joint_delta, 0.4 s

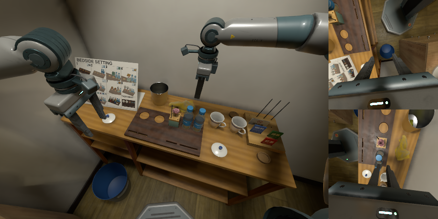R joints 107 39 -104 106 -78 84 -4, 587 -194 251, 0 0 -100, 93 -36 0, 22. L joints 96 50 -79 136 104 -98 156, 421 217 278, 0 0 -100, -93 36 0, 68. Torso joints 731. Base. Camera 135 -5 655, 67 -5 -74, -7 -100 0

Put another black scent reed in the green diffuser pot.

R511619481493486521376500 L501500500499501499500500 T499 B500500500
